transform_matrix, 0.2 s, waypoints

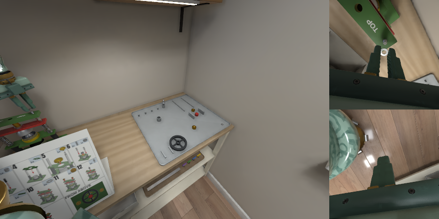R 151 -289 466, 19 -5 -98, 66 -73 17, 0. L 303 731 1119, 0 0 -100, 100 2 0, 14. Base. Head 20 38. Camera 137 30 1414, 74 27 -61, 34 -94 0
right matrix: 0.725 0.661 0.195 0.151 0.680 -0.732 -0.048 -0.289 0.111 0.167 -0.980 0.466; gripper: 0.000
left matrix: -0.024 1.000 -0.001 0.303 1.000 0.024 -0.001 0.731 -0.001 -0.001 -1.000 1.119; gripper: 0.014
base: 0.000 0.000 0.000
head: 0.348 0.662

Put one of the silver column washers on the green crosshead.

right matrix: 0.728 0.656 0.197 0.151 0.676 -0.735 -0.050 -0.290 0.112 0.169 -0.979 0.466
left matrix: -0.013 1.000 -0.004 0.303 1.000 0.013 -0.001 0.737 -0.001 -0.004 -1.000 1.115; gripper: 0.010
